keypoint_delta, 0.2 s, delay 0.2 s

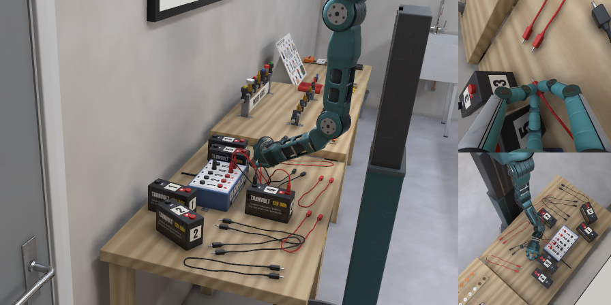R 177 847 1905, -7 74 66, 8 67 -74, 6, tips 0 -4 150, 13 7 151, -12 7 151. Base. Camera 888, 3 39 92, 100 -6 0

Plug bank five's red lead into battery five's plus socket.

R500498500500504496499496504t500504498i486493492m515494492 B500500500
